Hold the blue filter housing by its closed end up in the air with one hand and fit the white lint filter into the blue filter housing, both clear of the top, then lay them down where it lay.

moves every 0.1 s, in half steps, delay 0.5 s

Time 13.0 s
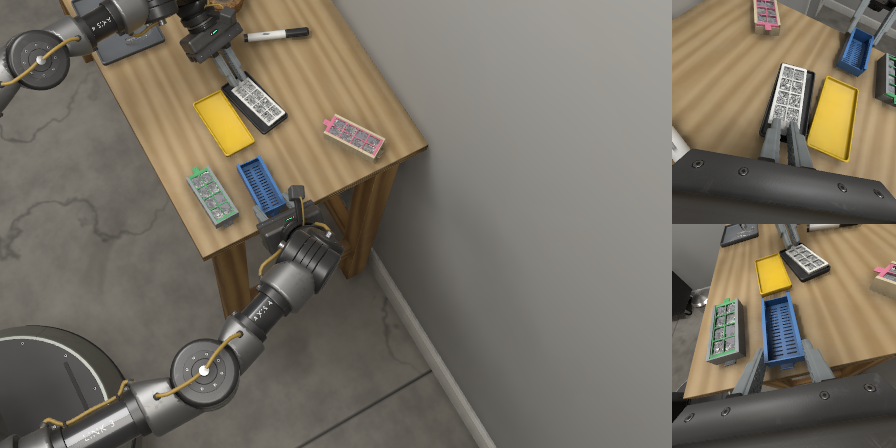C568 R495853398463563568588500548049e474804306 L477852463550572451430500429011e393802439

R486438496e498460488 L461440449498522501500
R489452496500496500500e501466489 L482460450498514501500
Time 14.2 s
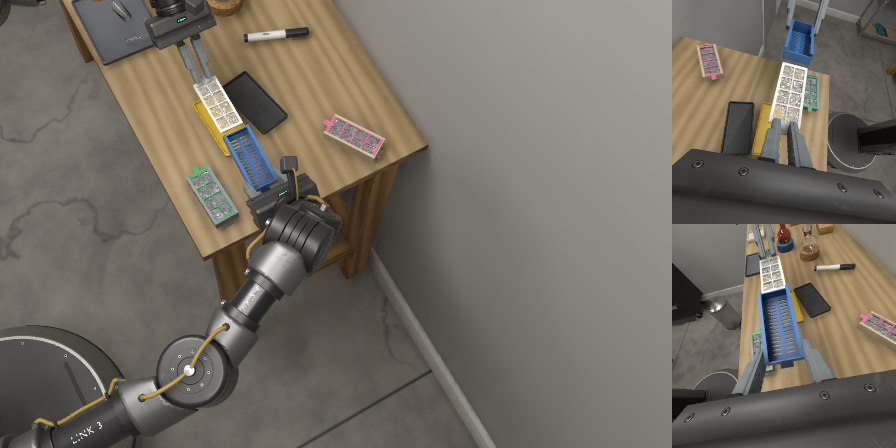C568 R491825397461563567586500550049e473786304 L463822444535572441414500449011e378771445

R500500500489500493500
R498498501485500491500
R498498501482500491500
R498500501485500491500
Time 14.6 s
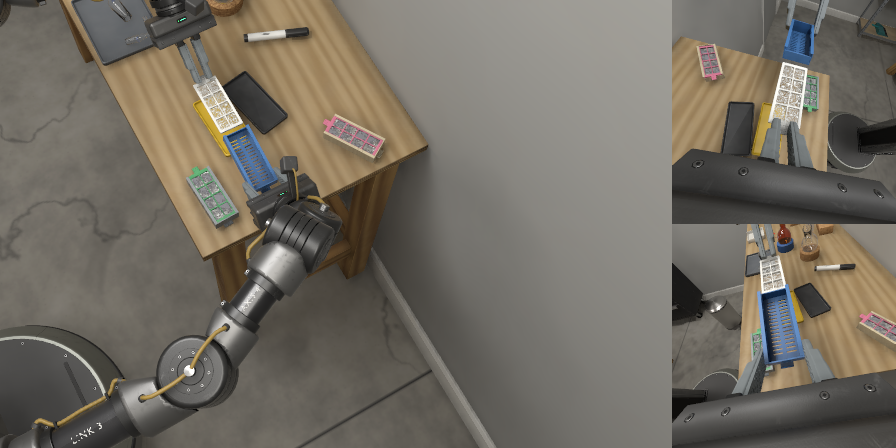C568 R491825397461563567586500550049e473786304 L463822444536572441414500449011e378771445

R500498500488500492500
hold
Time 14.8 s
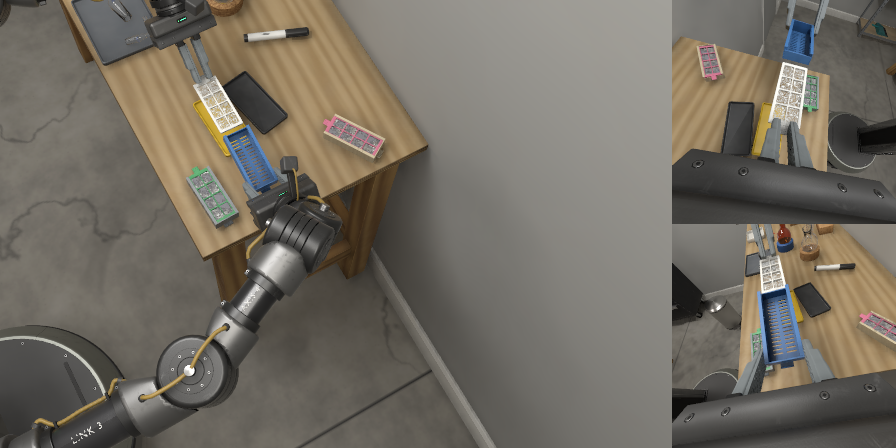C568 R491825397461563567586500550049e473786305 L463822444535572441414500449011e378771445

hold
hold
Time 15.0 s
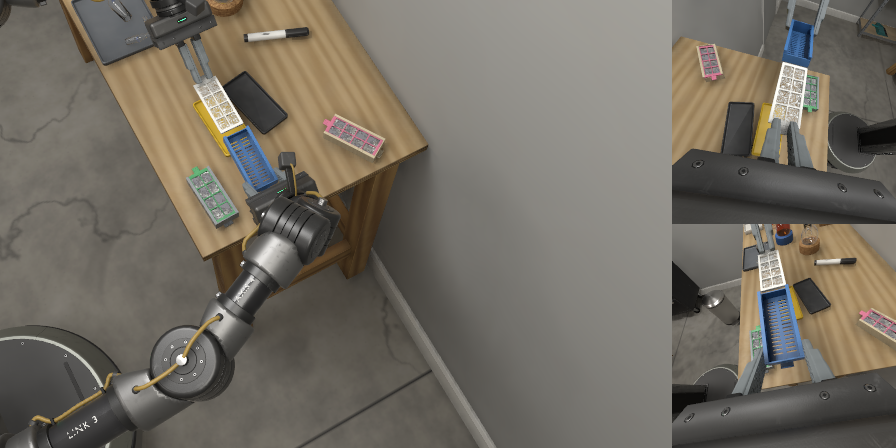C568 R491825397463567564586500550049e470783307 L463822444535572441414500449011e378771445

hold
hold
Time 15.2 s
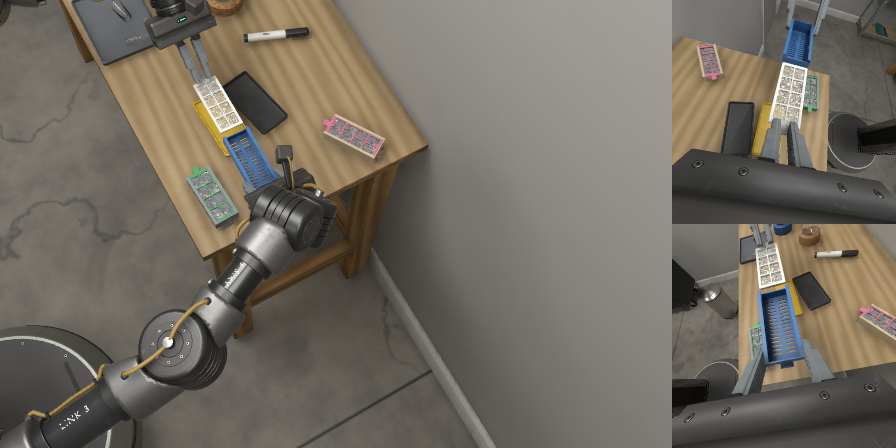C568 R491825397465572560586500551049e467780311 L463822444536572441414500449011e378771445

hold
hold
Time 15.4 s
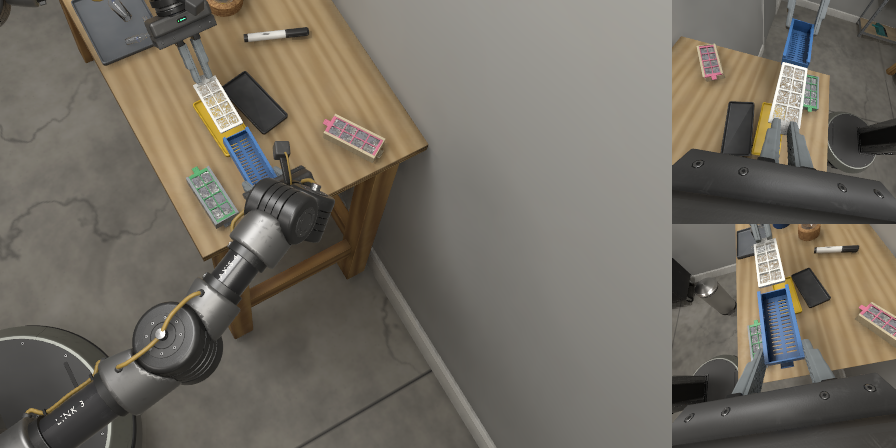C568 R491825397466574558586500551049e466779313 L463822444536572441414500449011e378771445

L502498499
L503498495
L505500491
L507500489
L507500489
L505498491
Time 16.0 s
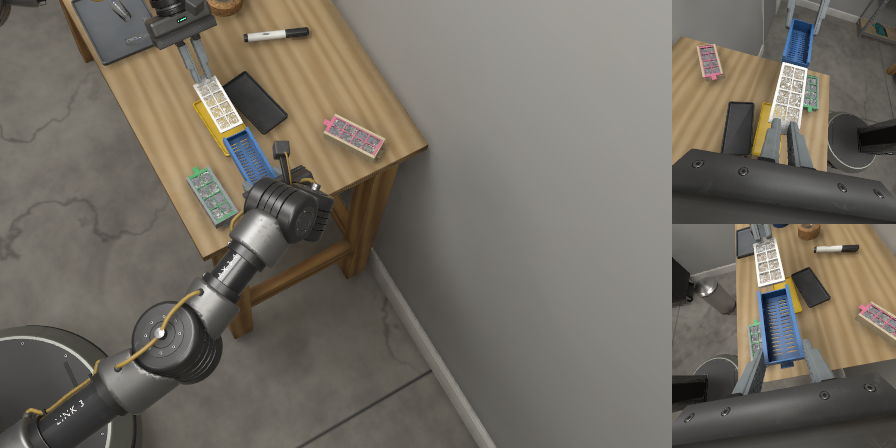C568 R491825397466574558586500550049e466779313 L463822444536572441414500449011e378771445

L504500489
L504500489
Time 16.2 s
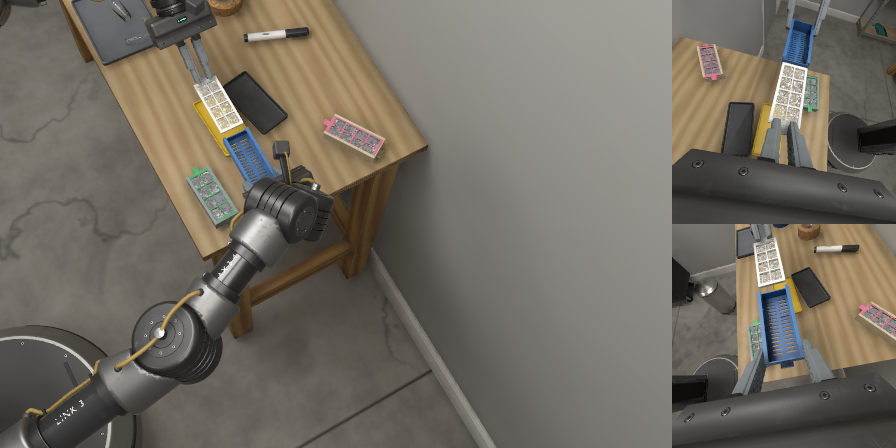C568 R491825397466574558586500550049e466779313 L463822444536572441414500449011e378771445

L505500491
hold
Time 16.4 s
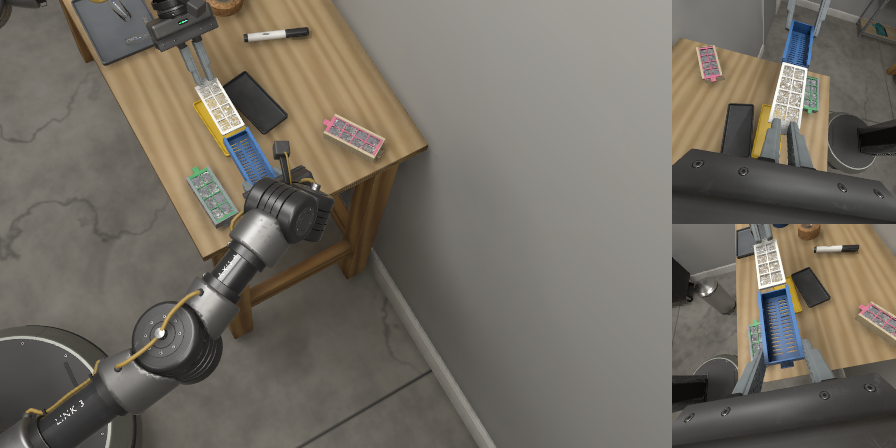C568 R491825397466574558586500550049e466779313 L464822443535572441414500449011e379771444

hold
hold
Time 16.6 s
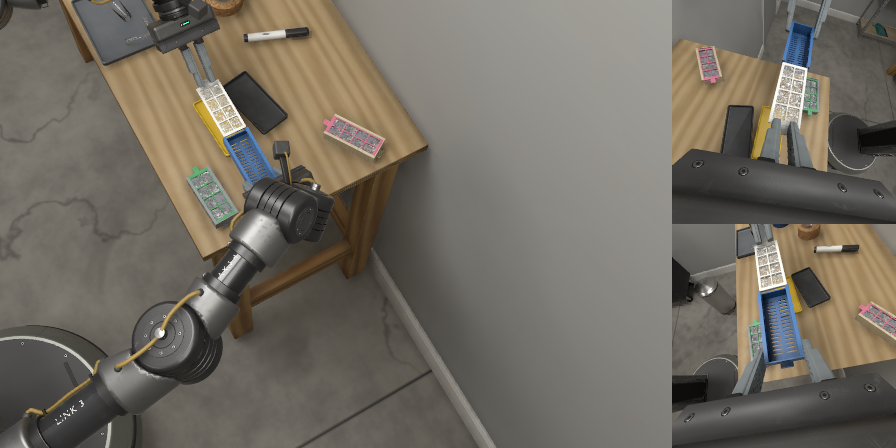C568 R491825397466574558586500550049e466779313 L465822442535572441414500449011e379771444

L505498488
L512498474e517506489
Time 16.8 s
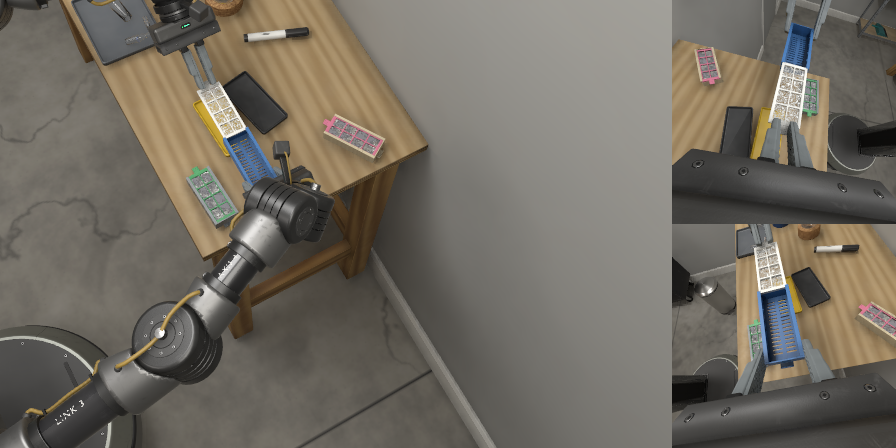C568 R491825397466574558586500551049e466779313 L465822441535572441414500449011e379771444

L524498457e521506485
L531500446e522504482
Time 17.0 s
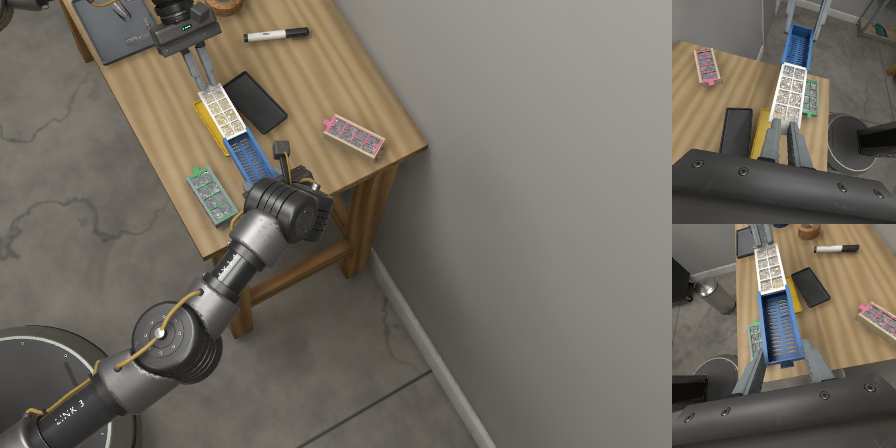C568 R491825397466574558586500550049e466779313 L465822440535572441414500449011e379771444

L533500442e520500481
L531500443e520504483
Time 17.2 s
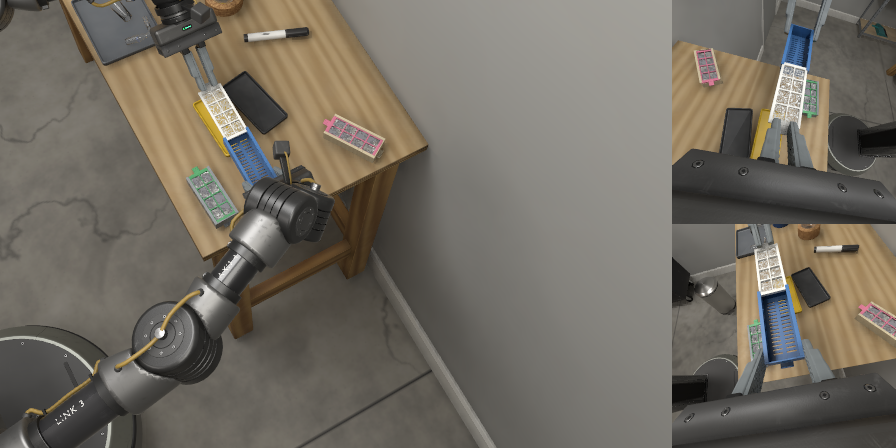C568 R491825397466574558586500550049e466779313 L465822440535572441414500449011e379771444

L530498445e519502482
L528500446e517502483
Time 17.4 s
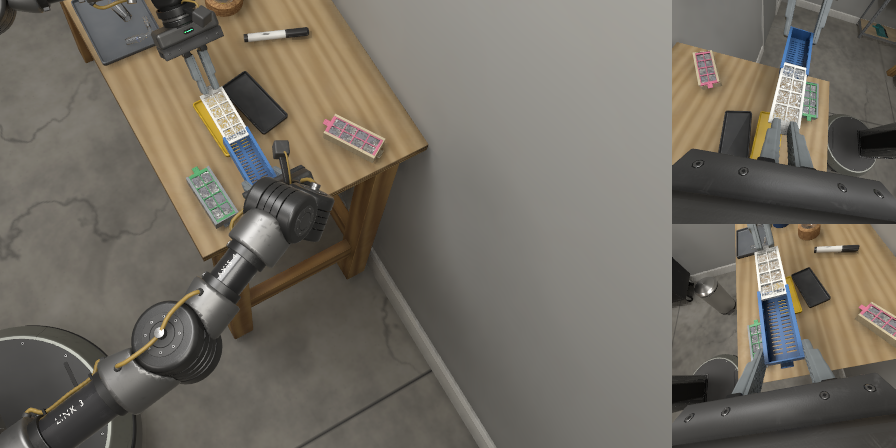C568 R490825397466574558586500551049e466779313 L467821437536572441414500448011e380771443

L526500453e517502483
L521500462e515504487
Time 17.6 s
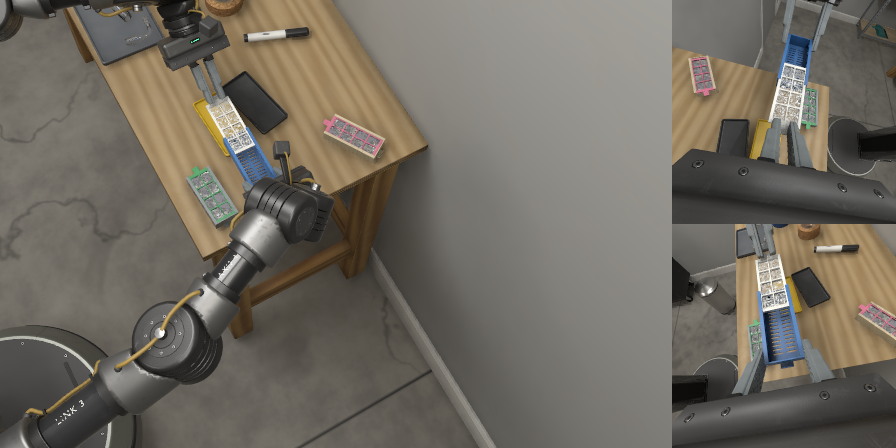C568 R491825397466574558586500550049e466779313 L470822432535573441414500449011e382772442

L516500472e513502487
L512500477e508504494
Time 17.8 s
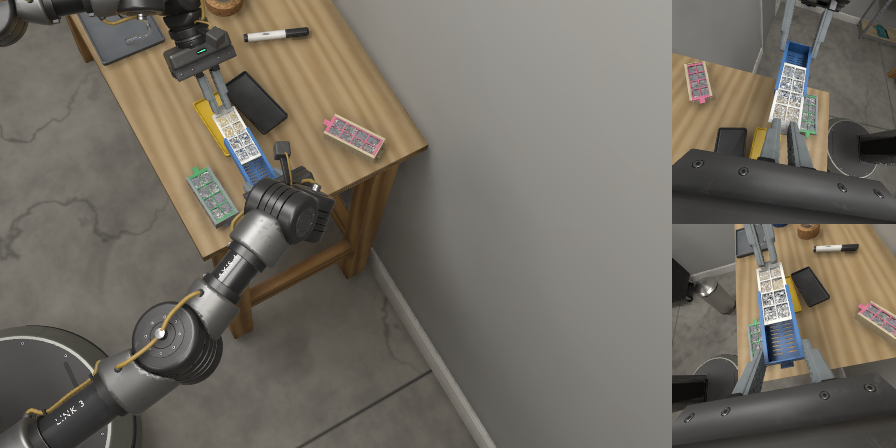C568 R491825396466574558586500550049e466779312 L473822427535573441414500448011e384772440

Le506504495
L504498492
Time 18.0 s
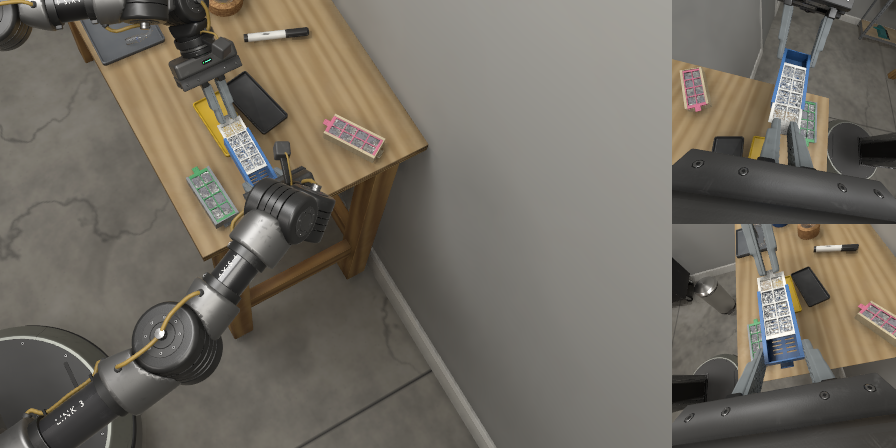C568 R491825396466574558586500550049e466779312 L476822423535573441414500448011e386772439

hold
hold
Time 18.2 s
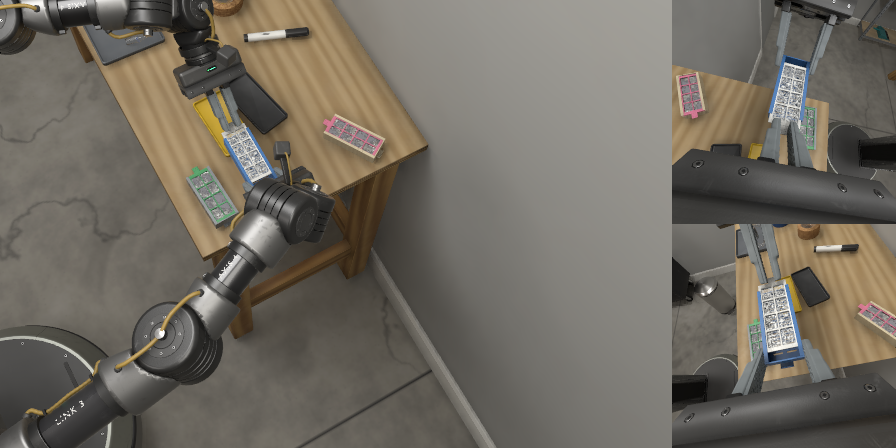C568 R491825397466574558586500550049e466779312 L477822420535573441414500448011e387773437

L502500496
L503500495
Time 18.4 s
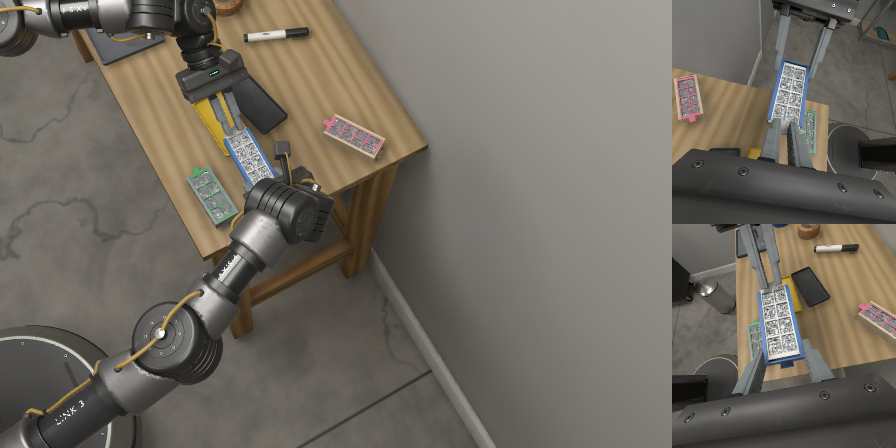C568 R491825397466574558586500550049e466779312 L478822418535573441414500448011e388773437

L504500492
hold
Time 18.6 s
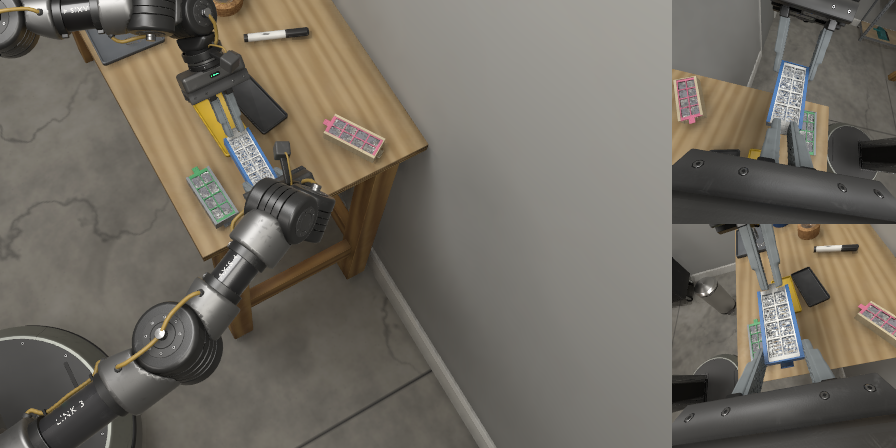C568 R491825396466574558586500550049e466779312 L479822417535573441414500448011e389773436

L502498493
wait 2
L502500493497502500513
